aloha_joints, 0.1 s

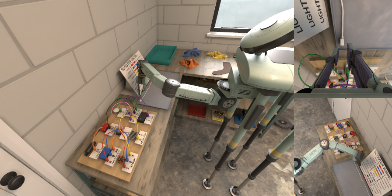R joints -25 106 95 72 88 104 48, 830 -41 80, 1 34 -94, -100 4 1, 20. Torso joints 586. Base. Camera 439 808 812, 28 -71 -64, -94 -33 -5
[-0.431, 1.849, 1.664, 1.255, 1.528, 1.815, 0.829, 0.17, 0.586, 0.000, 0.000, 0.000]

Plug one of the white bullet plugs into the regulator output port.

[-0.435, 1.846, 1.665, 1.262, 1.531, 1.809, 0.829, 0.17, 0.586, 0.000, 0.000, 0.000]
